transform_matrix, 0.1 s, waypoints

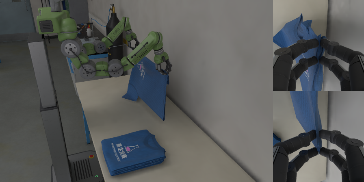R 660 -301 415, 34 0 -94, 94 0 34, 0, tips 18 -8 144, 18 8 144, -18 8 144, -18 -8 143. L 662 300 415, 35 0 -94, 94 -1 35, 1, tips 18 10 145, 18 -7 143, -18 -8 144, -18 9 144. Base. Camera -1 -1530 982, 31 83 -46, 94 -35 0
right matrix: 0.004 0.939 0.345 0.660 1.000 -0.004 0.000 -0.301 0.002 0.345 -0.939 0.415; gripper: 0.000; thumb: 0.018 -0.008 0.144; index: 0.018 0.008 0.144; middle: -0.018 0.008 0.144; ring: -0.018 -0.008 0.143
left matrix: 0.006 0.938 0.345 0.662 1.000 -0.007 0.001 0.300 0.003 0.345 -0.938 0.415; gripper: 0.001; thumb: 0.018 0.010 0.145; index: 0.018 -0.007 0.143; middle: -0.018 -0.008 0.144; ring: -0.018 0.009 0.144
base: 0.000 0.000 0.000

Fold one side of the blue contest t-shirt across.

right matrix: 0.004 0.901 0.435 0.680 1.000 -0.004 0.001 -0.303 0.003 0.435 -0.901 0.440; thumb: 0.018 0.016 0.129; index: 0.018 -0.026 0.120; middle: -0.018 -0.025 0.121; ring: -0.018 0.025 0.121
left matrix: 0.006 0.903 0.430 0.682 1.000 -0.005 -0.005 0.299 -0.002 0.430 -0.903 0.440; gripper: 0.000; thumb: 0.018 -0.016 0.130; index: 0.018 0.027 0.120; middle: -0.018 0.028 0.119; ring: -0.018 -0.026 0.120
